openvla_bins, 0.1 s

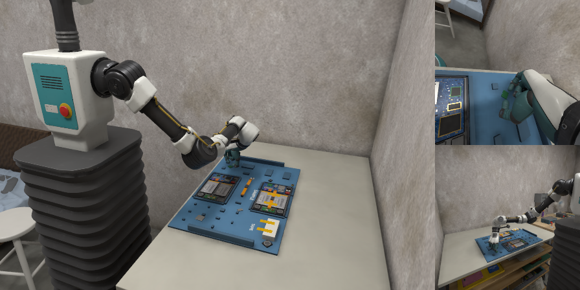R 66 96 1421, 0 92 40, -54 -34 77, 13, tips 18 27 107, 17 67 108, 7 44 74, -10 40 66, -21 39 60. Base. Camera 682, 0 -91 -40

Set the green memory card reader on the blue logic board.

127 131 131 128 128 128 36 128 128 128 128 128 128 128 128 128 128 128 128 128 128 128 128 128 128
